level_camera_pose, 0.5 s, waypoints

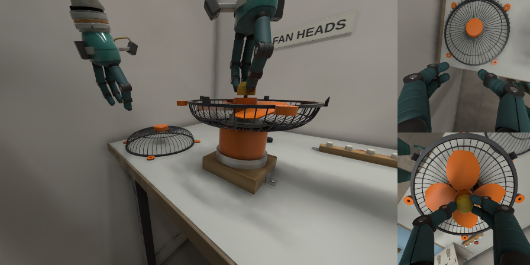R 92 -21 268, -1 100 1, -5 -1 100, 23, tips 0 -20 145, 12 20 146, -12 21 146. L -207 17 361, 2 95 31, 77 18 -61, 53, tips 0 35 145, 12 -35 147, -12 -34 146. Base. Head 15 16. Camera 164, 0 27 96, 100 0 0
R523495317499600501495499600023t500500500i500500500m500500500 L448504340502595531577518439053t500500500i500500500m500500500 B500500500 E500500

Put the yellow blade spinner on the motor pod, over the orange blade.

R523495317500600502575499566008t500516494i500489496m500484495 L448504340502595531577518439054i500499500m500499500
